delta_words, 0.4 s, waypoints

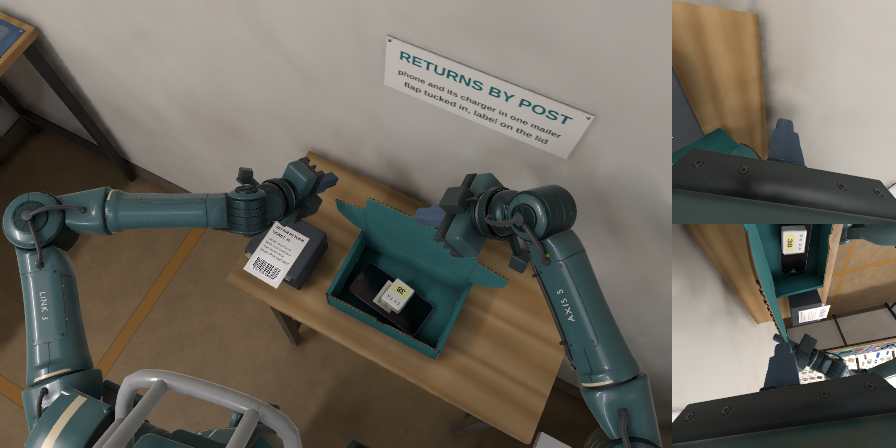R 102 770 344, -57 75 33, -49 1 -87, 0. L -50 893 474, 57 60 56, 44 -80 41, 0. Base. Camera 1055, -4 92 40, 100 4 0

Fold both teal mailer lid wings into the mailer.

R left 15 down 31 near 27 tipnear 1 tipright 1 L down 1 away 1 tipaway 0 B500500500
